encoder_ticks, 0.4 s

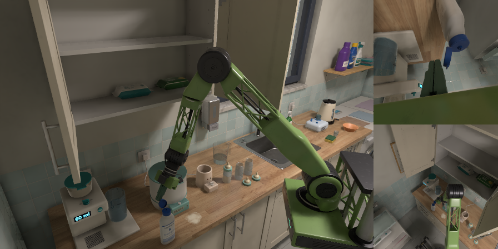R joints -2 42 124 -80 -31 24, 779 149 217, 28 52 -81, -88 47 0, 0. Torso joints 892. Camera 433 984 1045, 21 -88 -43, -97 -23 0
2024,2522,3460,1141,1696,2322,0,892

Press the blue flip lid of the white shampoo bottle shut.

2010,2504,3482,1162,1699,2313,0,892
